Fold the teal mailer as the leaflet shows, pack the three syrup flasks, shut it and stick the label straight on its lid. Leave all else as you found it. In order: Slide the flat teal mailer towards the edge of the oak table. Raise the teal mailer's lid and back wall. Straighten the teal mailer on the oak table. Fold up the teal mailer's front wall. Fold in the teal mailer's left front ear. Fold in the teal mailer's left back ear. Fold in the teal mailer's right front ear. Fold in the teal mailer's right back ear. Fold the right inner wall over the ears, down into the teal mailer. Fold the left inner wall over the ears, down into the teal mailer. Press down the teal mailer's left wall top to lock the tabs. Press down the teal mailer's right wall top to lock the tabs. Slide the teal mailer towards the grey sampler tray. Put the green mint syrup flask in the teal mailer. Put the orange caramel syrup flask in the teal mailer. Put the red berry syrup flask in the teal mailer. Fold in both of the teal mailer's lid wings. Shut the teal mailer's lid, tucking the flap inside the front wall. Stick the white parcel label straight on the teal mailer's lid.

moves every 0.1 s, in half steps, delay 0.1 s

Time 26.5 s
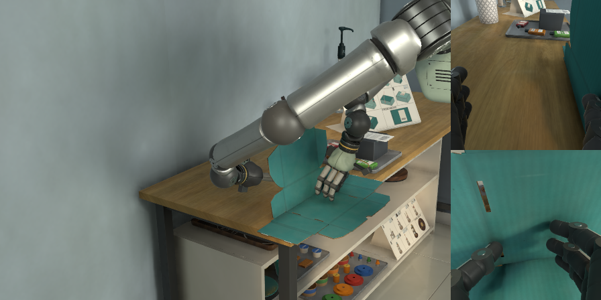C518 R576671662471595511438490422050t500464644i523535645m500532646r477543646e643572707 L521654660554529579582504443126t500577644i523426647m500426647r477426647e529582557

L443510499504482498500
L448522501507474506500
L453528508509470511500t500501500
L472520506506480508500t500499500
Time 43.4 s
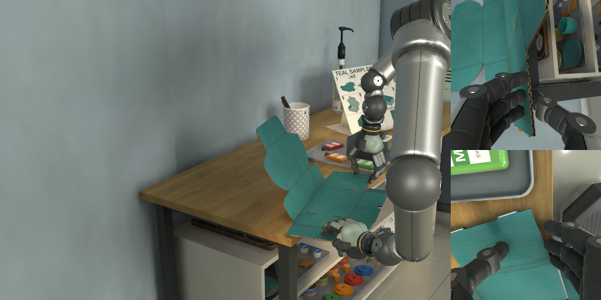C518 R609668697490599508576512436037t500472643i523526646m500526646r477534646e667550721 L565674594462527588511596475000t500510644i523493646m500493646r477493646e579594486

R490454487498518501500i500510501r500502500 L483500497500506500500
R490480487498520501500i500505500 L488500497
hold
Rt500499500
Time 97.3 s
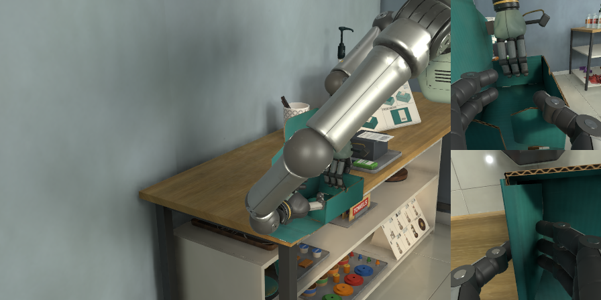C518 R583665664499600499433498425020t500482643i523519646m500519646r477519646e629552708 L556655622565503576574520436040t500517643i523460646m500460646r477432646e538589519

R505498502483500516500i500495499m500495499r500495499
R505500502479500518500t500509497i500495499m500495499r500495499e559500531
R503500503484498514500t500510497i500494499m500494499r500494499
R501500502491500509500t500510496i500493498m500493498
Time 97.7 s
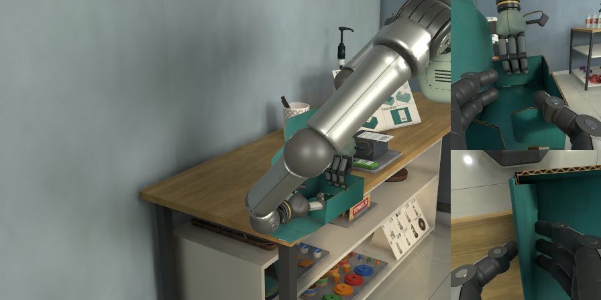C518 R584665664488598486435481426017t500484643i523518646m500518646r477518646e640552714 L556655622565503576574520436040t500517643i523460646m500460646r477432646e538589519

R500500500t500510497i500492498m500492498r500492498
Rt500511496i500491497m500491497
Rt500512495r500491497
Rt500513495i500491497m500491497
hold
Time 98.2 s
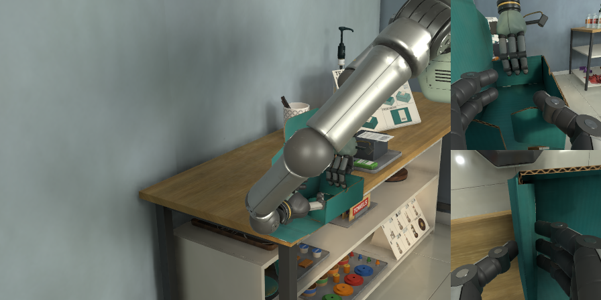C518 R584665664486598485435479427016t500484643i523517646m500517646r477517646e642552714 L556655622565503576574520436040t500517643i523460646m500460646r477432646e538589519

Rt500515494i500490497m500490497r500491497 L503498497
L501484497
Rt500516493i500490496m500490496r500490496 L500468504r500501500
L501454513e490480487
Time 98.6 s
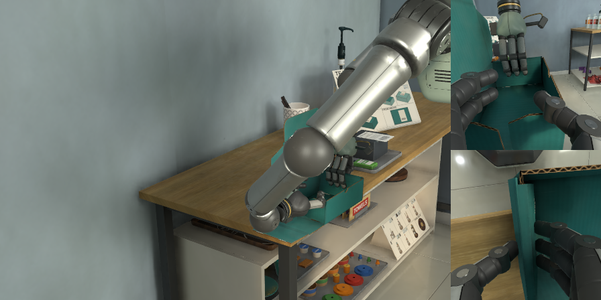C518 R584665664486598485435479427015t500484643i523517646m500517646r477517646e642552714 L556652622565504576574518436041t500518644i523460646m500460646r477432646e538588517

Rt500517492i500489496m500489496r500489496 L502462510e490484493
hold
hold
hold
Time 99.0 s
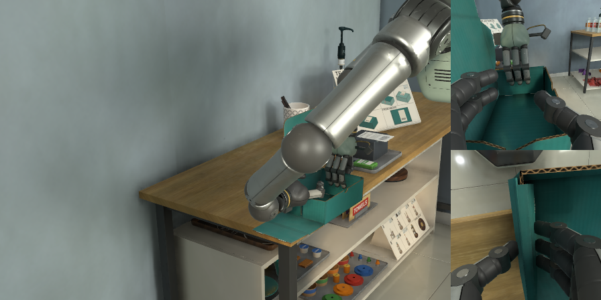C518 R584665664486598485435479427014t500484643i523517646m500517646r477517646e642552714 L556647624565504576574518436041t500519644i523460646m500460646r477433646e537585515

hold
Lt500505502i500497501m500497501
Lt500519506i500491502m500491502r500498501
Lt500537506i500478502m500478502r500495501
Lt500547501i500476501m500476501r500495501
Lt500540497i500476498m500476498r500496500
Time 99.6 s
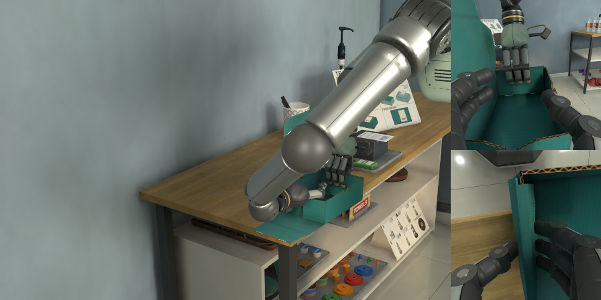C518 R584665664486598485435479427014t500484643i523517646m500517646r477517646e642552714 L556647623565504576574518436077t500540650i523446649m500445649r477429647e537585515

hold
Lt500514496i500492498m500492498
Lt500508497
Lt500506498
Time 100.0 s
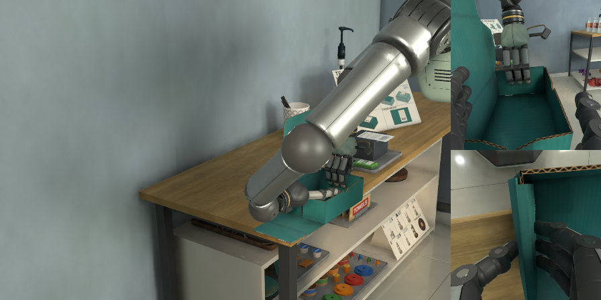C518 R584665664486598485435479427014t500484643i523517646m500517646r477517646e642552714 L556647623565504576574518436126t500572646i523427647m500427647r477427647e537585515

R502500499495500504500 Lt500503499
R503500501489500509500
R503500501486498513500
R503498503486500513500
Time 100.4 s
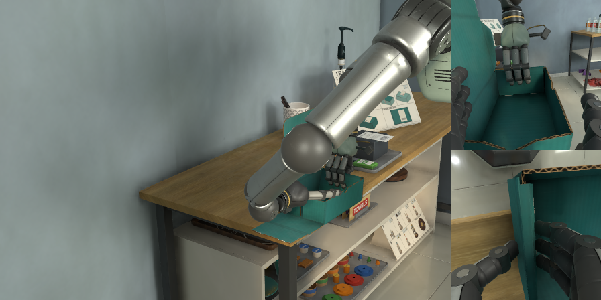C518 R584665664482596480436473428014t500485643i523517646m500517646r477517646e648553716 L556647623565504576574518436126t500575645i523427647m500426647r477427647e537585515

R503498503486500513500t500516494
R503498503486500513500 L502498499
R503498501491500509500
R502498499495500504500
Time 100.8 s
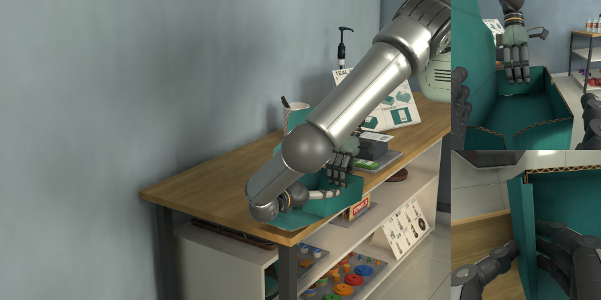C518 R584665665474592471439461431014t500485643i523517646m500517646r477517646e656555718 L556647624565504576574518436126t500576645i523427647m500426647r477427647e537585515

R500498500499500503500
hold
hold
hold
